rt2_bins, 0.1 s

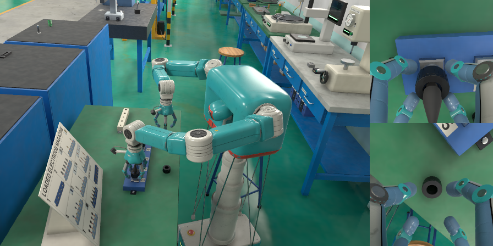R 326 -187 94, 0 1 -100, -26 -97 -1, 49, tips 0 -31 123, 31 0 123, 0 31 123, -31 0 123. L 536 115 62, 0 -1 -100, 41 -91 1, 47, tips 0 30 123, 30 0 123, 0 -30 123, -30 0 123. Base. Camera 706 1149 936, -29 -81 -51, -95 30 7

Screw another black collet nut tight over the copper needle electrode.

0 127 127 124 128 127 132 156 128 128 128 128 128 128 128 128 128 128 128 128 128 128 128 127 129 169 160 128 128 128 128 128 128 128 128 128 128 128 128 128 128 128
